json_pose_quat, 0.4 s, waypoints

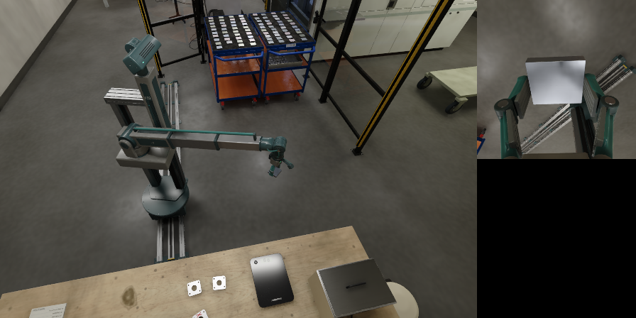R 194 936 118, 0 0 -100, 84 -54 0, 62. Base. Camera 1048 803 1263, -62 -6 -78, -10 99 0
{"arm": {"position": [0.194, 0.936, 0.118], "rotation": [0.000, -0.877, -0.481, 0.000], "gripper": 0.062}, "base": [0.000, 0.000, 0.000]}

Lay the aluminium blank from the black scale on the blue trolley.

{"arm": {"position": [0.194, 0.935, 0.119], "rotation": [0.001, -0.877, -0.481, -0.001], "gripper": 0.053}, "base": [-0.107, -0.032, 0.085]}
